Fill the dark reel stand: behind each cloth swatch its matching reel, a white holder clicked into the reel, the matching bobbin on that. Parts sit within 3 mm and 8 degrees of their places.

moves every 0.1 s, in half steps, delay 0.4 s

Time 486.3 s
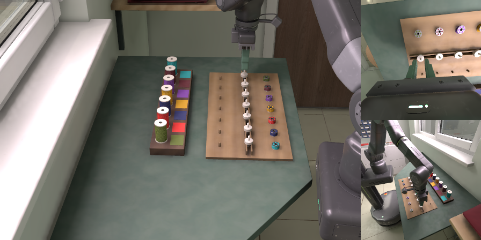C534 R546689595500600500493500400020e563567529

R502514496
R501506498
R501502498
hold
R501498498500500500481
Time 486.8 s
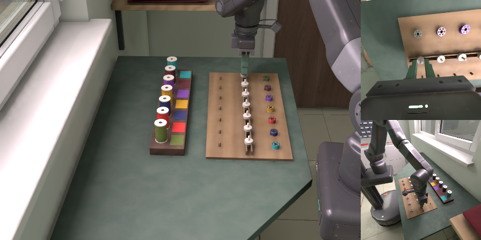C534 R546694595500600500493500400020e562570531

hold
R501498498
hold
hold
hold
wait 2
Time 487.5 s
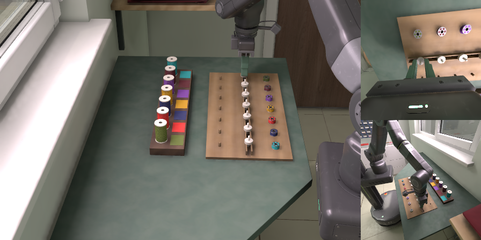C534 R546694595500600500493500400020e562570531

R501486498
R501470498
R498454499
R492446499
R468444499
R442450502
